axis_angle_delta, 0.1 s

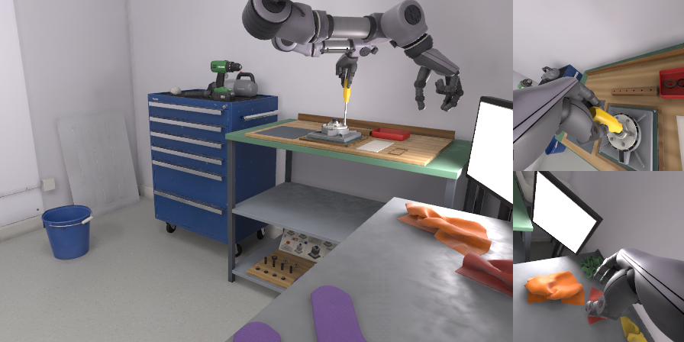R 380 -400 1120, 0 0 -100, 98 -18 0, 41, tips 15 19 124, 23 75 126, 5 75 125, -11 40 66, -27 38 59. L 456 390 1103, -6 -1 -100, -5 -100 1, 19, tips 15 -29 124, 22 -64 125, 5 -62 125, -12 -43 56, -28 -40 50. Base. Camera -206 -1330 1243, 15 95 -29, 99 -15 1

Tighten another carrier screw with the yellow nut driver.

right position: 0.0 0.0 0.0; rotation: 0.54 -0.26 -0.80 0.1; gripper: 4.2; thumb: 0.0 0.0 0.0; index: 0.0 0.0 0.0; middle: 0.0 0.1 0.0; ring: 0.0 0.0 0.0; little: 0.0 0.0 0.0
left position: -0.2 -0.1 -0.3; rotation: 0.00 -0.02 -1.00 30.5; gripper: 0.5; thumb: 0.5 -3.6 -1.6; index: -0.2 2.5 -1.1; middle: 0.0 1.3 -0.6; ring: 0.0 0.0 0.0; little: 0.0 0.0 0.0
base: 0.0 0.0 0.0
